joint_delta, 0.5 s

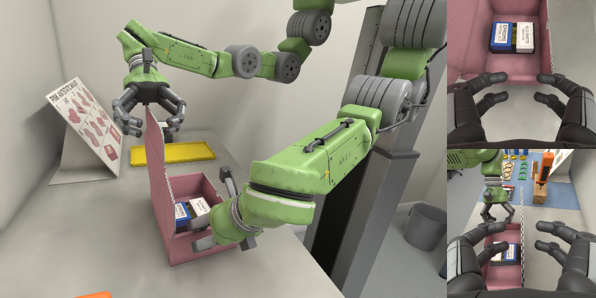R joints -17 39 44 21 87 -113 51, 605 165 251, -12 76 -64, 99 17 1, 43, tips 18 -30 130, 18 29 130, -18 29 131, -18 -29 130. L joints 30 -11 90 4 77 -119 20, 488 260 63, 11 -62 -78, -98 -17 0, 42, tips 18 30 131, 18 -29 130, -18 -29 131, -18 29 131. Torso joints 758. Base. Camera 598 630 410, -26 -89 -39, -97 25 7

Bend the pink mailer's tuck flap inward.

R500507494497499502498489t500507500i500496500m500495500r500505500 L498503487502492506493503t500499502i500496503m500500499r500500499 B500500500
